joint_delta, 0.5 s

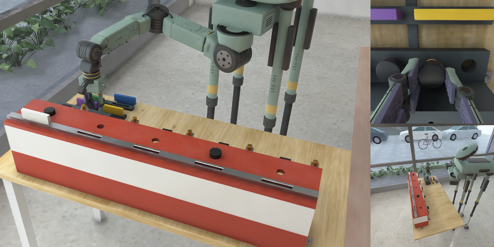R joints 97 99 -92 99 -81 87 -11, 580 -382 820, 0 0 -100, -22 98 0, 32. Torso joints 607. Base. Camera 1514 627 1679, -69 -45 -56, -55 83 2

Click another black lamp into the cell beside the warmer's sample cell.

R519572583493584571493490 B500500500
